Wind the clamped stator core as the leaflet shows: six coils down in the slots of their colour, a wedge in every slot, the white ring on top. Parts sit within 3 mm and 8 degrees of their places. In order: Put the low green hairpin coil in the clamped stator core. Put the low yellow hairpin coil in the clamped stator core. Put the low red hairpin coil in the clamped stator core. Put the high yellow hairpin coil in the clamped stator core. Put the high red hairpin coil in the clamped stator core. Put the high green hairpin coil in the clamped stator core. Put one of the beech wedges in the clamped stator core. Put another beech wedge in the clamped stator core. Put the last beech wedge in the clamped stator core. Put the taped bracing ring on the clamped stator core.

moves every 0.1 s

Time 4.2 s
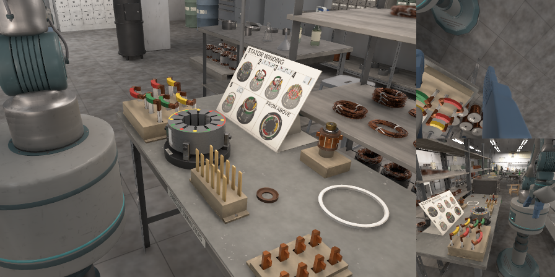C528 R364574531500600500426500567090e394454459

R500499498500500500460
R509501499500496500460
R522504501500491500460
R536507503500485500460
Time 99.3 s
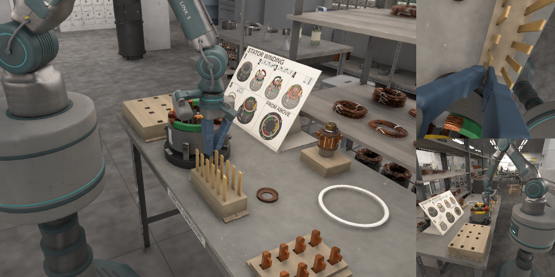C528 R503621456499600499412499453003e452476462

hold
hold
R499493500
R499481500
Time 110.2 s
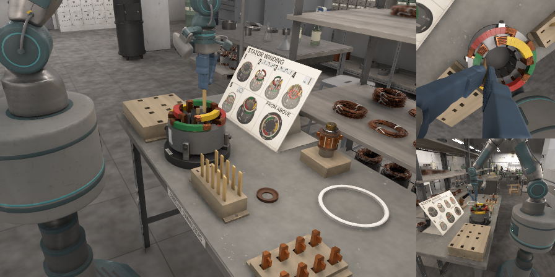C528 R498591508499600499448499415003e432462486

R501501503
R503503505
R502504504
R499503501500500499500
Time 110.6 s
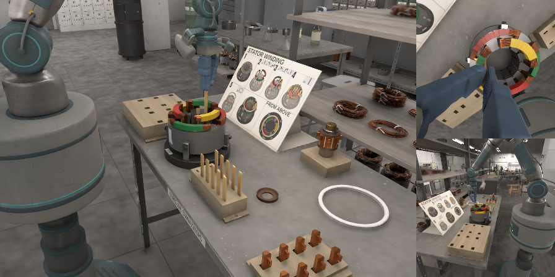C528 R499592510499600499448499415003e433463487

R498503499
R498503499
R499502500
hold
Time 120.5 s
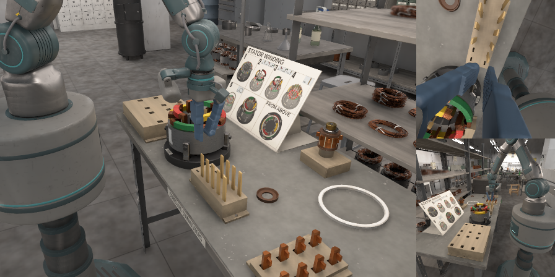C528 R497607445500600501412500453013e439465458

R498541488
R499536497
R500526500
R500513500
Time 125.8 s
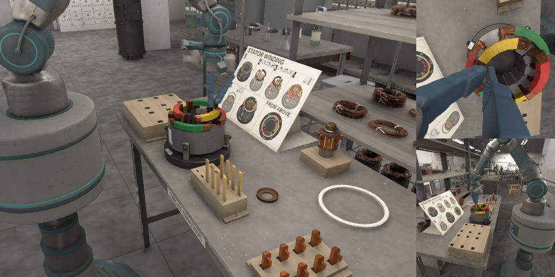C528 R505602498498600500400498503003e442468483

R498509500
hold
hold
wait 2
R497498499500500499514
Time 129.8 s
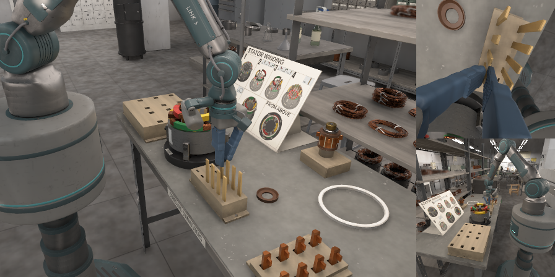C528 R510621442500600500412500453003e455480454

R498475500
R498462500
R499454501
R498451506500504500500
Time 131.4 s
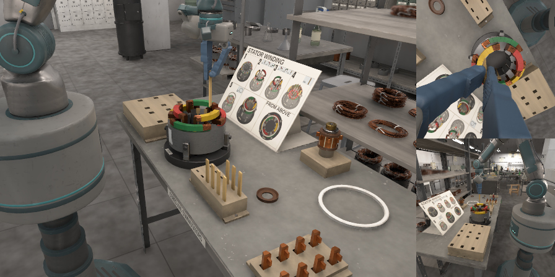C528 R502577490499600500412499547003e426458477

R497526509501506500500
R498528503
R498525500
R498514500
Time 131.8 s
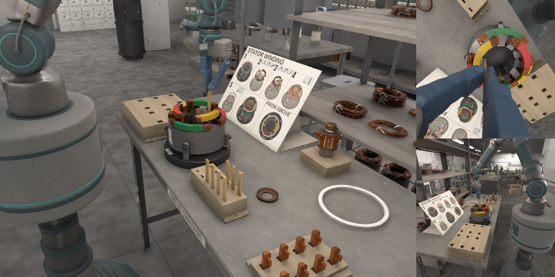C528 R502589493498600501414498552003e433461479

hold
hold
R499499499
hold
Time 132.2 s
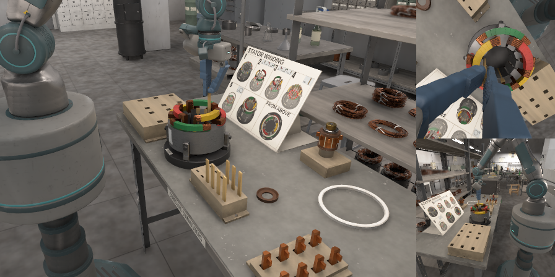C528 R502590493499600501414499551003e433462479

R501501498500501500500
R503502496500502499500
R502503497
R500503499
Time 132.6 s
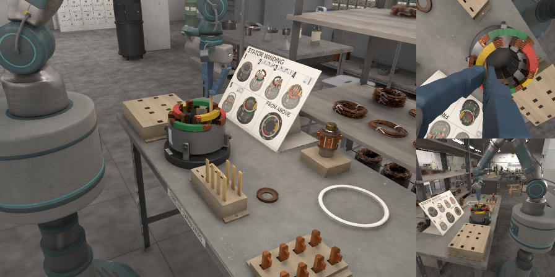C528 R503592491499600501415499553003e434462479

R498504500
R498504500
R499502500
hold
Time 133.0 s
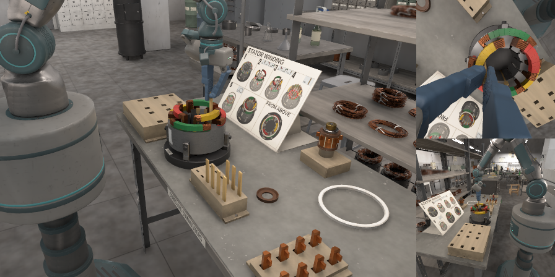C528 R503594491499600501415499553003e436463479

hold
R498512500
R498525500
R499527500
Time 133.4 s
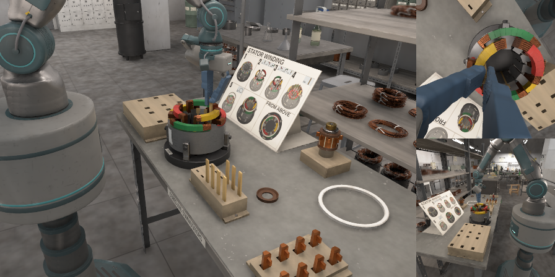C528 R503600491499600501415499553003e439465480

R499519500
R498508500
R498501500
hold
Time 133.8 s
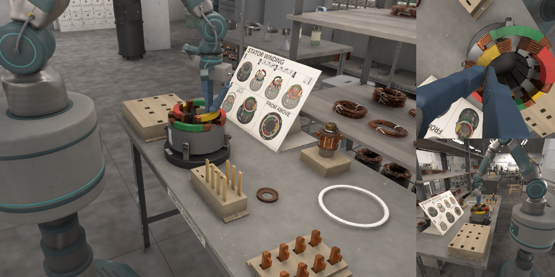C528 R503605491500600501415499553003e442468480

R499499500
R499499500500500500514
R498498500500500500507
R496497501
R497490501
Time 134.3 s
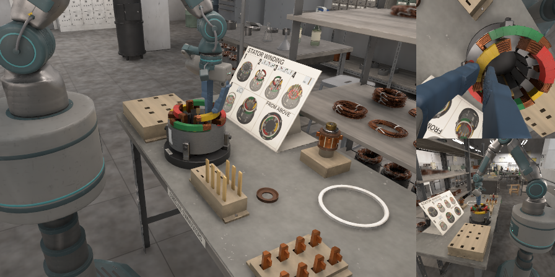C528 R503605492500600501415499553013e442467480

R498482500
R499472499
R499467497500499500500
R499470489500494500500
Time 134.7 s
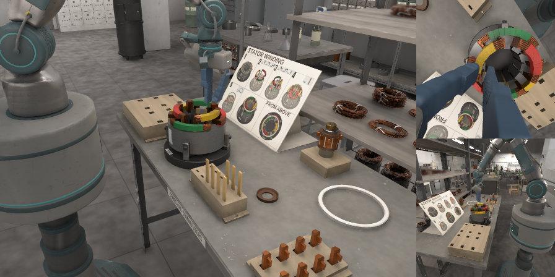C528 R503594491500600501415499552013e435463479

R498478479500488500500
R498488465500481500500
R497496455500475500500
R497503450500473500500
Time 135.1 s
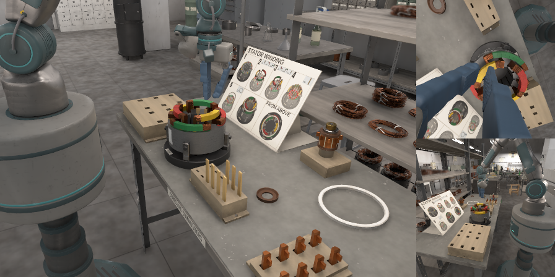C528 R502589477500600501404499528013e431460472

R497507450499472500500
R497510451499472500500
R497513452499473500500
R497518453499474500500
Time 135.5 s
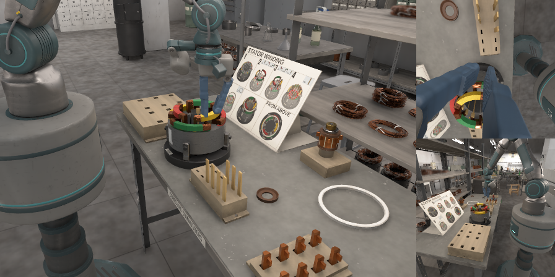C528 R501593456499600501401500486013e434462463

R497522455499475500500
R497529462499479499500
R498535470499484499500
R498539482499490500500
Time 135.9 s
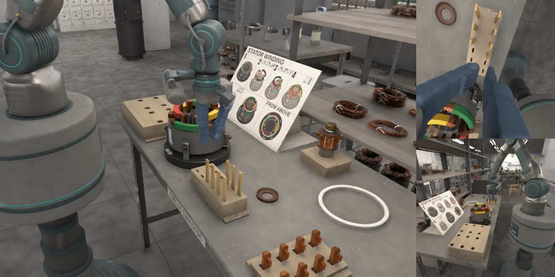C528 R500606439500600501410500456013e441468454

R499538493499495500500
R500531499
R500523501
R499512501
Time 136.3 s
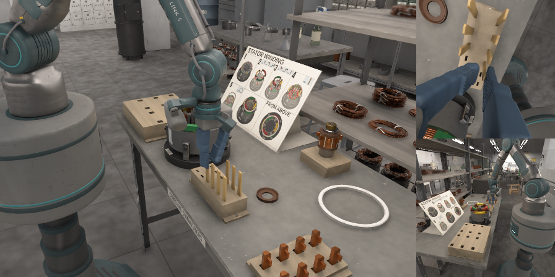C528 R500620437499600500412499452013e450476451

hold
hold
R499498500
R499499500500500500487
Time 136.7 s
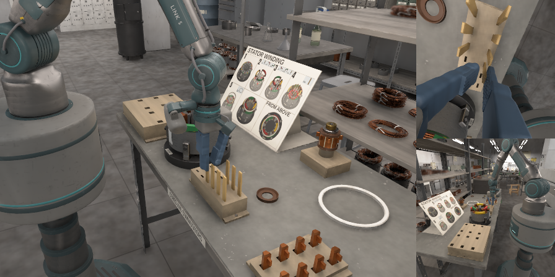C528 R500621437499600500412499452013e451477451

R499499500
hold
hold
R499496500
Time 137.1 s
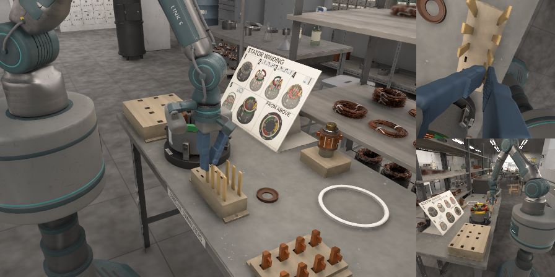C528 R501621437499600500412499452003e451477451

R499486500
R499474500
R498461500
R499452501500502500500
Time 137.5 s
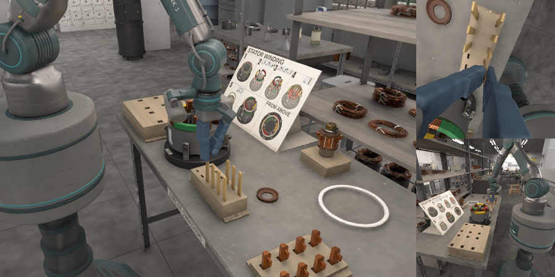C528 R501611437500600500412499452003e445471452

R498450507500507500500
R498452516500514500500
R497457526500523501500
R496462534501530501500
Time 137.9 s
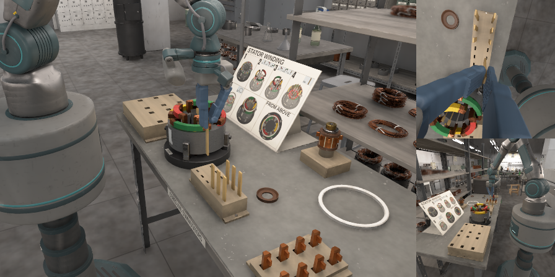C528 R500591444500600499404500472003e432461459

R496467540501535500500
R495471544501538500500
R495475546501540501500
R495478547501542501500
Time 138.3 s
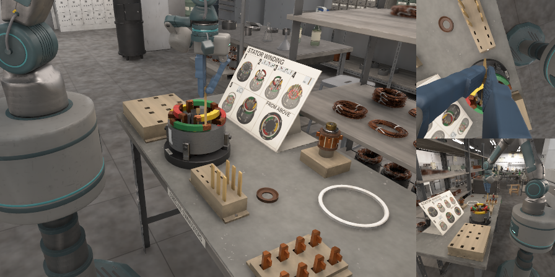C528 R499578463499600500404499527003e423456467

R496483547501542500500
R495488547501541500500
R495498541501536500500
R496510533501529500500
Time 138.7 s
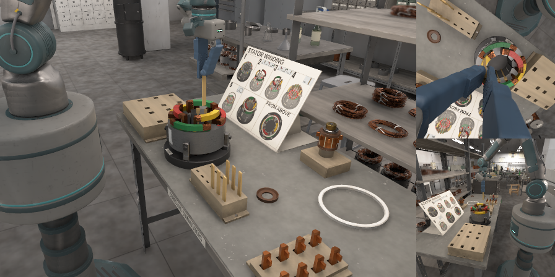C528 R498573482500600501436499577003e420455474

R497524521501519500500
R498534510501510499500
R499534503501504499500
R498528501
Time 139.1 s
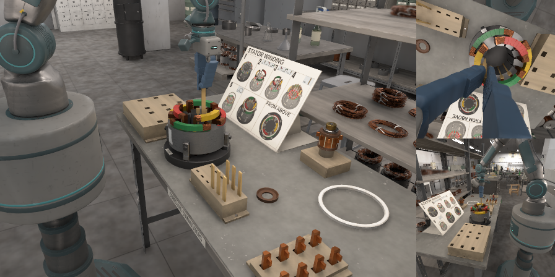C528 R498587488500600502452498588003e428458477

R498515500
hold
hold
hold
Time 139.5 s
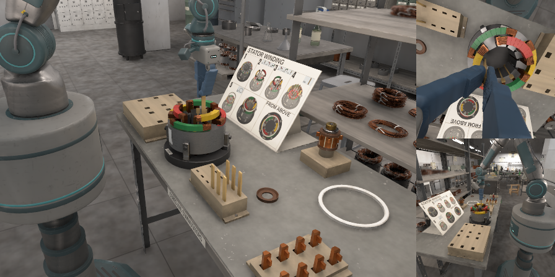C528 R497591488500600502452499588003e430459477

R499499500
hold
hold
hold
R500501497
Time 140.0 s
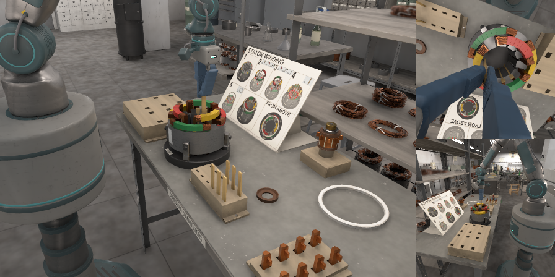C528 R498591488500600502452499588003e430460477

R501503494500501500500
R500503495
R499503499
R498504501
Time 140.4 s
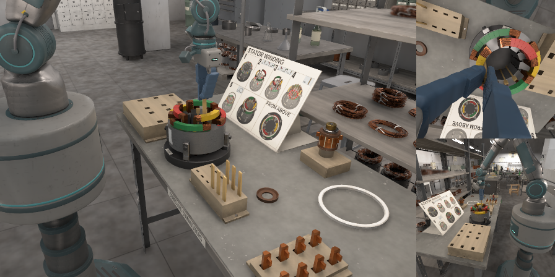C528 R498593487500600502453498588003e432460476

R499504500
R499502500
hold
R498499500
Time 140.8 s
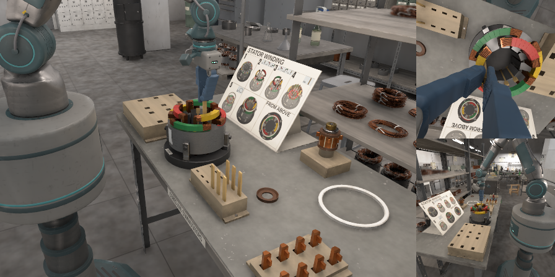C528 R498594487500600502453498588003e433461477

hold
hold
hold
R499512500
R499524500
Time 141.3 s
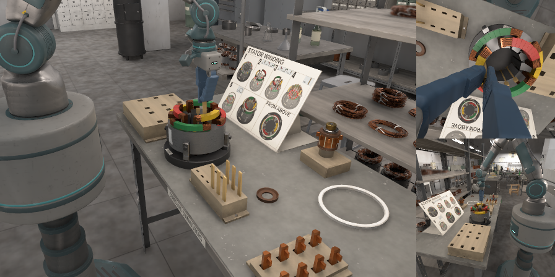C528 R498596487500600502453498588003e434462477

R499526500
R499518500
R498509500
hold
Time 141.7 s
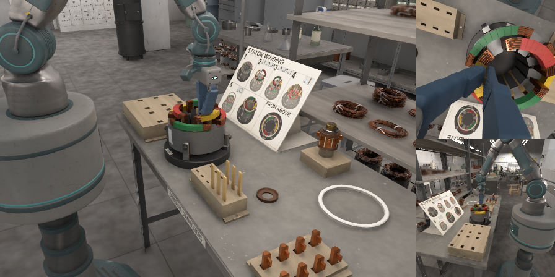C528 R498605487500600502453498588003e440466478

hold
hold
R498498501500500500514
R497497502500500500507
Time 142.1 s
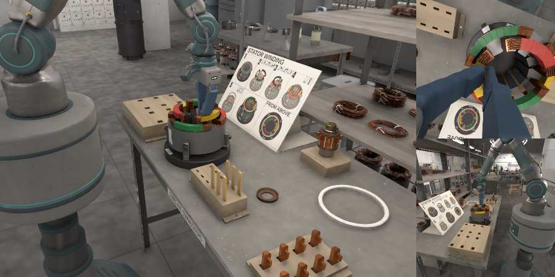C528 R498605487500600502453499588003e440466478

R497490502
R498482501
R499472499
R500467497500498500500
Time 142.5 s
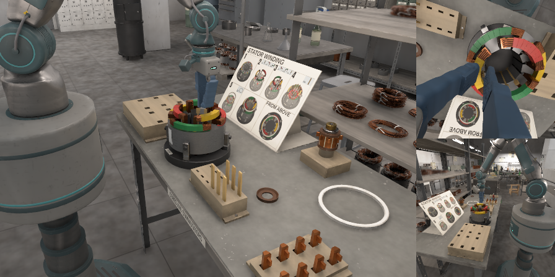C528 R498596487500600502452499588013e435462477

R502470490500491500500
R505478481500483500500
R510488468500473500500
R513496458500464500500
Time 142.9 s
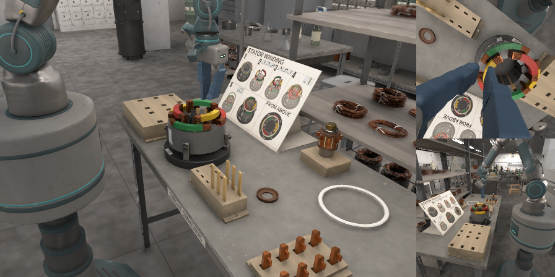C528 R501589477500600502427499568013e430460473

R513502453500459500500
R513506453499458500500
R513510453499459499500
R513513453499459499500
